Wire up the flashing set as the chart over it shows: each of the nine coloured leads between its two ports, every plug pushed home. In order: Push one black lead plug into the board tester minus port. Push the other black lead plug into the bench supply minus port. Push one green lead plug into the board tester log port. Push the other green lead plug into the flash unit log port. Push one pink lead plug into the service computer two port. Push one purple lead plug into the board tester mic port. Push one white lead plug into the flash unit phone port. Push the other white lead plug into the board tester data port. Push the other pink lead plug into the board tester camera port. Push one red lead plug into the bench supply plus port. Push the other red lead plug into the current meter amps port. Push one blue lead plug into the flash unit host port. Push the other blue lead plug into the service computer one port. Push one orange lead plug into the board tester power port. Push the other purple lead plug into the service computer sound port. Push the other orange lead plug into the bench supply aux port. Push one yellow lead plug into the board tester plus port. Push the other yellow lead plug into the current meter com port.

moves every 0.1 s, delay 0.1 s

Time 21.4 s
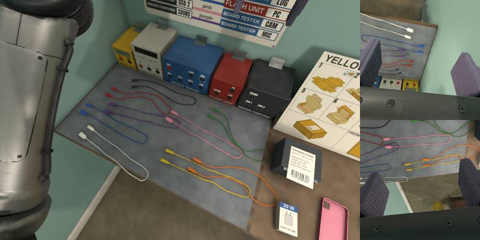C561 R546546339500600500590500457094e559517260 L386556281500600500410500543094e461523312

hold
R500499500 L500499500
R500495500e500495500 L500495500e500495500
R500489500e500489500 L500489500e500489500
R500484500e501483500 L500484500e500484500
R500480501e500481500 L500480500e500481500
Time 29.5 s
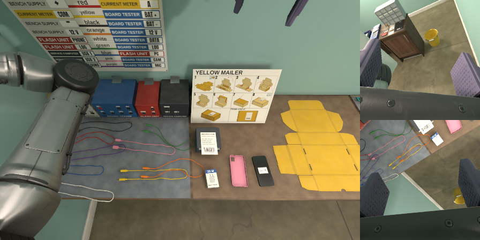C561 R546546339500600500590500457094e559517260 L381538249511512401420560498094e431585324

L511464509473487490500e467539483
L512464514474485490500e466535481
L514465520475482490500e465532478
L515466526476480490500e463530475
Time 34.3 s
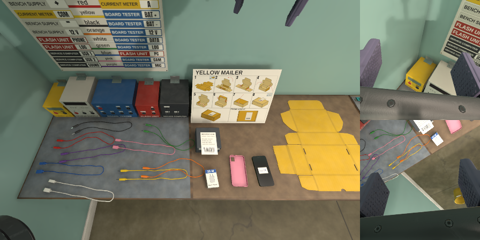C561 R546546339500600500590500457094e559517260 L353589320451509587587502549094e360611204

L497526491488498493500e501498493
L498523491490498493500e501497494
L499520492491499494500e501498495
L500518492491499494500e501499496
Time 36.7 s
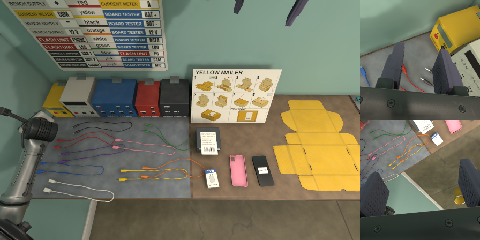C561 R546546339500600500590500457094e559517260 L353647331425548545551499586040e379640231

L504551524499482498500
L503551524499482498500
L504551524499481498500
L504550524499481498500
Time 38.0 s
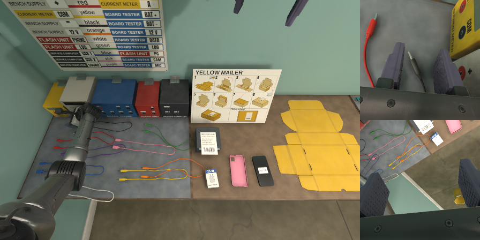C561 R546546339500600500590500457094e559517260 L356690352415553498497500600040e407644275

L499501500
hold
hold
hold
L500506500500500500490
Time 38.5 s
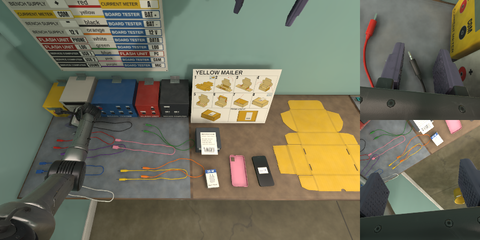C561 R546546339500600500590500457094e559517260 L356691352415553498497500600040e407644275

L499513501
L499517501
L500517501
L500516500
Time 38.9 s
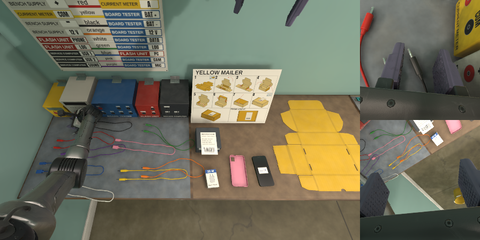C561 R546546339500600500590500457094e559517260 L355696353415553498497500600037e408643278

L500512500
L500506500
hold
hold
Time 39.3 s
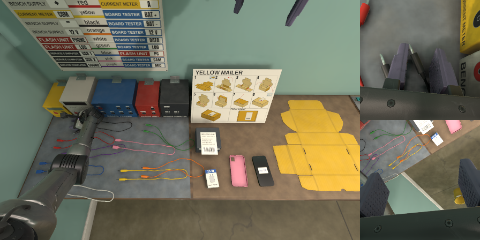C561 R546546339500600500590500457094e559517260 L355700353415553498497500600030e409642280

L500501500500500499470
hold
hold
hold
L500501500500500500500
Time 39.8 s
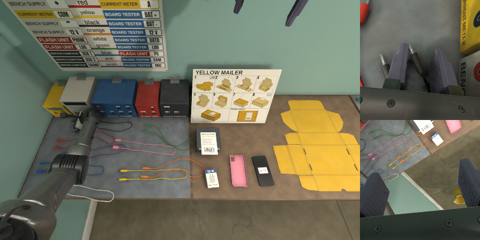C561 R546546339500600500590500457094e559517260 L355700352415553498497500600023e409642280

L500501501
hold
hold
hold
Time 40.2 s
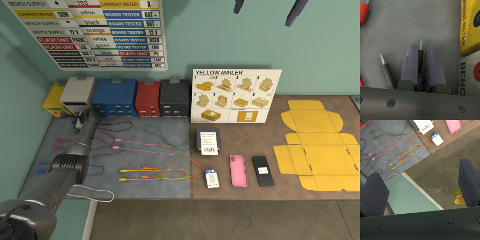C561 R546546339500600500590500457094e559517260 L355700353415553498497500600010e409642281

hold
L501493500
L502485500500502500500
L505477500500508500500
L509474500500514500500
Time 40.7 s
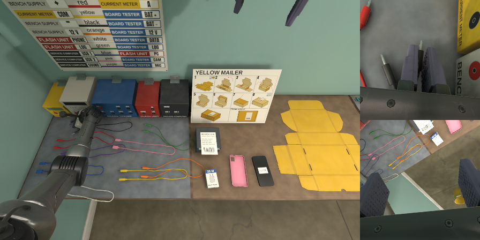C561 R546546339500600500590500457094e559517260 L356697353416553499498500600010e408643278

L512477500500517501500e489513465
L513483501500519501500e490510468
L514488501500519500500
L515490500500519500500
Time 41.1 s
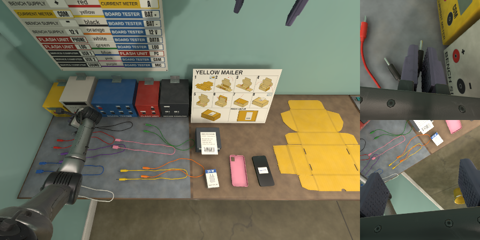C561 R546546339500600500590500457094e559517260 L361687353418553521525500597010e402648261

L515493500500519500500
L516495500500519500500
L517497500500518500500
L518499500500518500500
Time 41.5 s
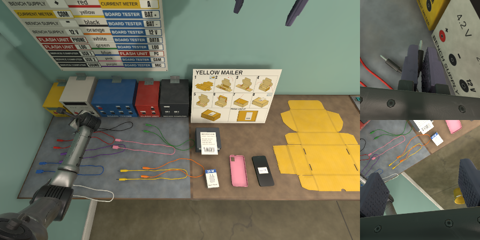C561 R546546339500600500590500457094e559517260 L367684353425553540547500588010e397649254

L518500500501519500500
L518500500501519500500
L518500499500519500500
L518500499500519500500
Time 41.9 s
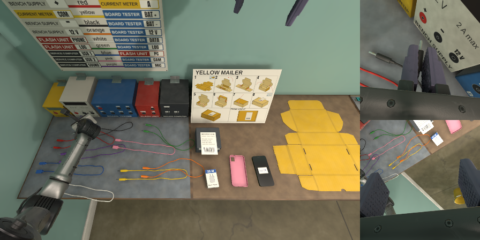C561 R546546339500600500590500457094e559517260 L375684353439553559569500572010e391647246

L518501499500519500500
L519501499500518500500
L519500499500518500500e484490492
L519500499500519499500e483488493
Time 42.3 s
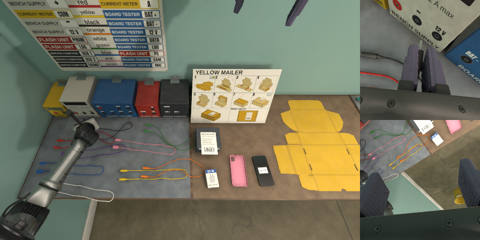C561 R546546339500600500590500457094e559517260 L383684352457553573586500551010e384643241

L519500498500519499500
L519500498500519500500
L519502498500519500500
L518504500500518500500
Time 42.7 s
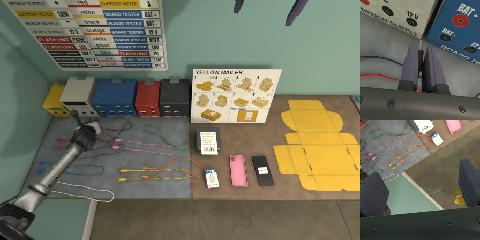C561 R546546339500600500590500457094e559517260 L391684352478553582597500526010e376637239

L513510507500516500500
L508516513500513500500
L504513517500508500500
L502506515
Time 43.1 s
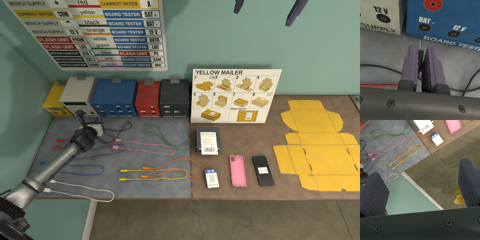C561 R546546339500600500590500457094e559517260 L397688354498553585600500502010e372633244

L500501509
hold
hold
L500500500
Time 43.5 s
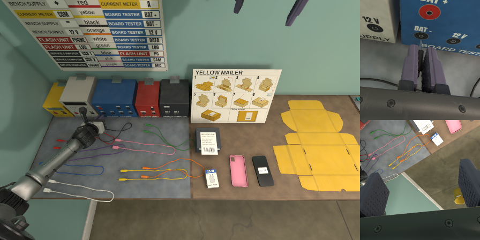C561 R546546339500600500590500457094e559517260 L397690358500553585600500500010e373633248

hold
L500500503499500500500
L500500505498499500500
L500500508
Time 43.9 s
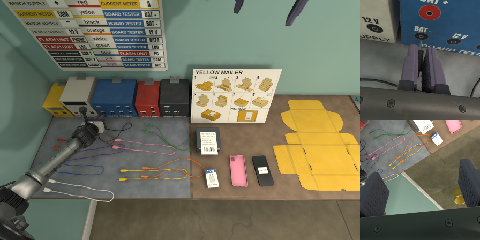C561 R546546339500600500590500457094e559517260 L397690359500554584600500500010e373632249

L500500508
L500499509
L500497510
L500496512
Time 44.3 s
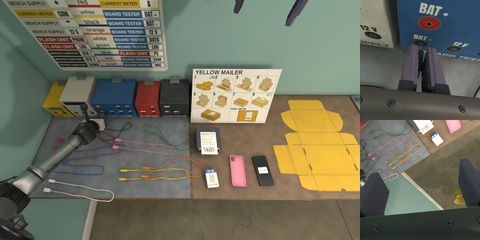C561 R546546339500600500590500457094e559517260 L397690362500555584600500501010e373631253

L500495515
L500495515
L500494517
hold
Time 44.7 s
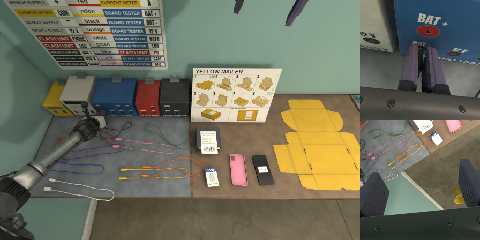C561 R546547339500600500590500457094e559517261 L397690365499556583600500501010e373630257

hold
L500495508
L500497505
L500498501
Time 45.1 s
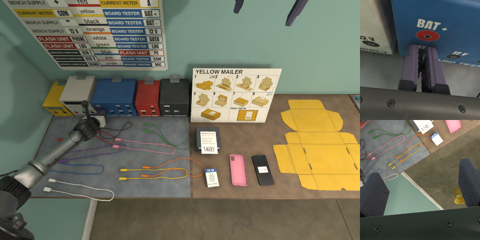C561 R546546339500600500590500457094e559517260 L397690365499556583600500501010e373630257

L500500498
L500500497
hold
hold
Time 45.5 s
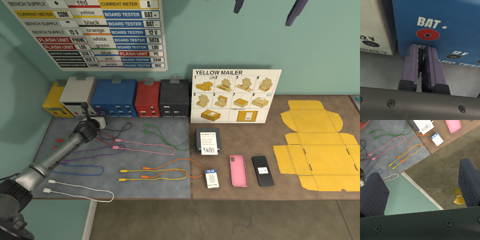C561 R546546339500600500590500457094e559517260 L397690365499554584600500501010e374632255

L500500497500500500512
hold
hold
hold
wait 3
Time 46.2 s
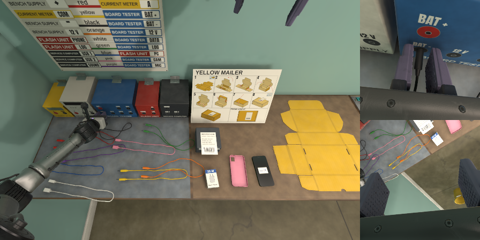C561 R546546339500600500590500457094e559517260 L397690364499554584600500501022e374632254

hold
L500497498e499500497
L500490494500499500500e495497493
L496487490500495500518e495499488
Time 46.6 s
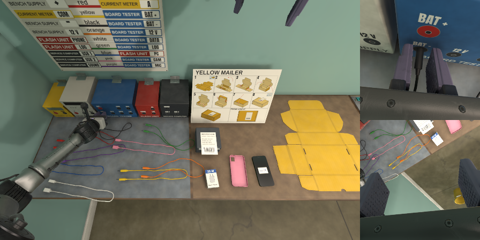C561 R546546339500600500590500457094e559517260 L397689363499554584600500501022e373631253

L490486488500489500500e500505484
L487491489500483500500
L486495493500481500500
L485499495500481500500
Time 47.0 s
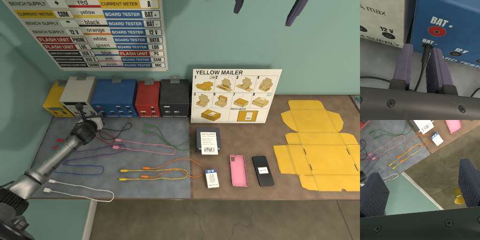C561 R546546339500600500590500457094e559517260 L394684359487554583599500515026e374633248

L484499496500481500500
L485500495500481500500
L486500495500481501500
L486500495500480501500
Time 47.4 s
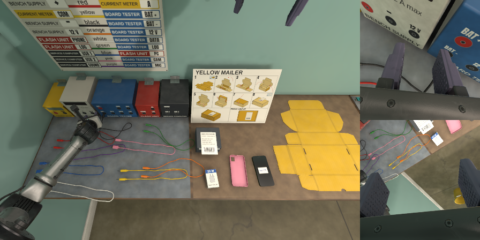C561 R546546339500600500590500457094e559517260 L387684357465554576591500542040e380640246

L486499495500480500500e522515503
L486500495500481500500e521513504
L486500494500481500500e519510506
L485499494500481501500e518508508
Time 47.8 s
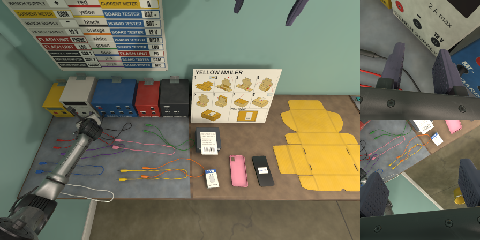C561 R546546339500600500590500457094e559517260 L381684355445555563576500565040e389646247

L485500494500481501500
L486500494500481501500
L487500494500481500500
L487500494500481500500
